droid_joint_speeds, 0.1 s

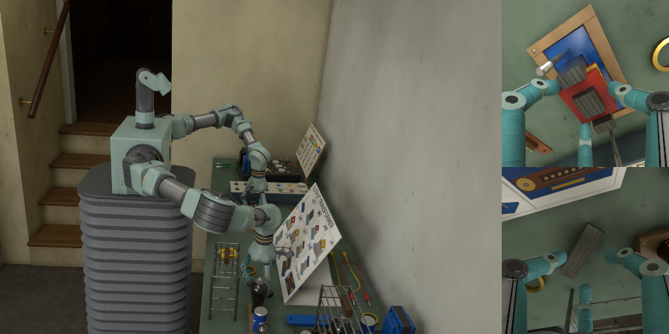R joints 95 53 -117 110 -118 79 -11, 451 -293 902, 0 0 -100, -70 -72 0, 54, tips 0 -35 146, 31 17 146, -31 17 146. L joints 98 41 -118 109 -114 77 -135, 468 210 919, 1 -1 -100, -100 0 -1, 65, tips 0 39 146, 36 -21 146, -36 -21 146. Torso joints 418. Base. Camera 288 -1503 1779, 8 93 -36, 100 -5 8

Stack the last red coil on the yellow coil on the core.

[0.00, 0.00, 0.00, 0.00, 0.00, 0.00, 0.00, 0.62, 0.000, 0.000, 0.000, 0.000, 0.000, 0.000, 0.000, 0.000, 0.000, 0.00, 0.00, 0.00, 0.00, 0.00, 0.00, 0.00, 0.64, 0.000, 0.000, 0.000, 0.000, 0.000, 0.000, 0.000, 0.000, 0.000, 0.000, 0.000, 0.000, 0.00]
